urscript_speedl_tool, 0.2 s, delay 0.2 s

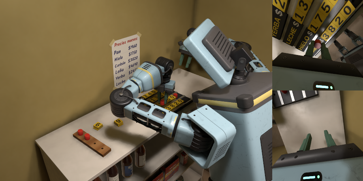R 309 652 1399, -25 94 -23, -69 0 73, 44. L 132 683 1018, 0 100 0, 91 0 -41, 23. Base. Camera 766, -1 52 85, 100 1 0

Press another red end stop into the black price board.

speedl(in_tool([0.000, 0.000, 0.000, 0.00, 0.00, 0.00]), a=5) # right
rq_move(154) # right
speedl(in_tool([0.260, 0.094, 0.012, 0.03, 0.00, 0.61]), a=5) # left
rq_move(222) # left
set_base([0.000, 0.000, 0.00])
